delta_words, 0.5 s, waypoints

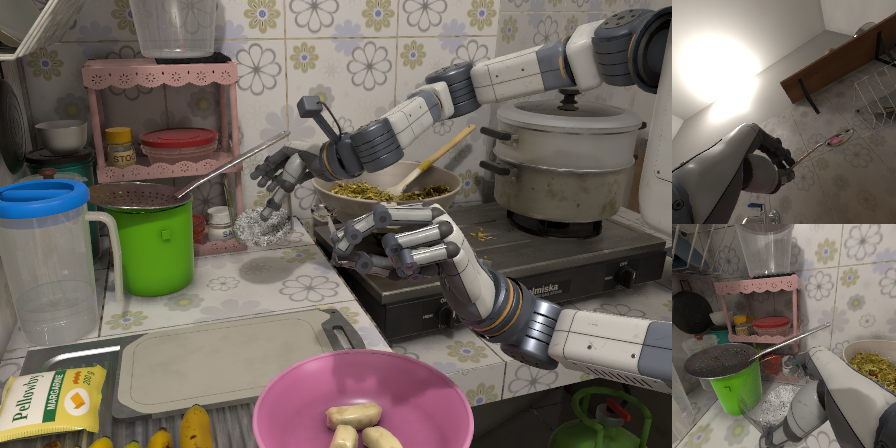R -115 275 871, -72 70 3, -20 -25 95, 96, tips 14 -10 123, 20 104 125, 3 97 125, -13 95 122, -28 97 106. L 10 206 484, -98 1 -17, -1 100 10, 0, tips 15 -40 125, 24 -54 125, 6 -53 125, -10 -43 56, -22 -41 51. Camera 455, 0 35 94, 100 0 0

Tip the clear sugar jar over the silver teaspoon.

R right 19 up 26 near 32 tipaway 7 ccw 19 tipright 3 close 15t505544501i501479504m500483500r501499500l500501500 L right 0t501490497i499504499m500506497r500501500l500500500
